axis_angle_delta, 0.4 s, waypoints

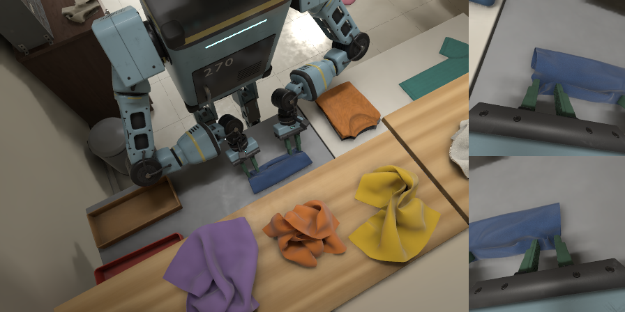R 307 -62 19, 61 6 -79, 3 -100 -5, 28. L 308 121 20, 62 -8 -78, -5 -100 6, 28. Base. Camera 610 -234 1045, -35 13 -93, 47 88 -6

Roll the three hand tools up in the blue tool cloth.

right position: -1.9 -0.6 3.1; rotation: -0.33 0.77 0.54 9.1
left position: -1.9 1.1 2.9; rotation: 0.31 0.78 -0.54 9.1; gripper: 2.8
base: 0.0 0.0 0.0
